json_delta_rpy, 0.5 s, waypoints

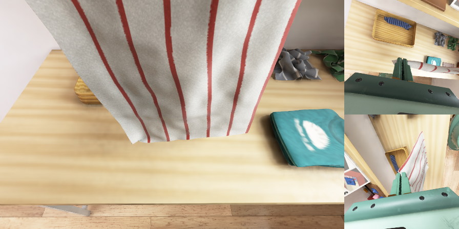R 381 -131 1248, 50 16 -85, -87 7 -49, 2. L 385 134 1250, 50 -17 -85, -4 -98 17, 3. Base. Head 0 54. Camera 194 1 1237, 58 0 -81, 0 -100 0

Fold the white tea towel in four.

{"right": {"position": {"x": 0.6, "y": -1.3, "z": -0.3}, "rotation": {"roll": 0.1, "pitch": 0.0, "yaw": 0.0}, "grip": 0.00}, "left": {"position": {"x": 0.5, "y": -1.4, "z": 0.0}, "rotation": {"roll": 0.1, "pitch": 0.0, "yaw": 0.0}, "grip": 0.05}, "base": {"forward": -4.1, "left": 20.2, "turn_left": 0.0}}
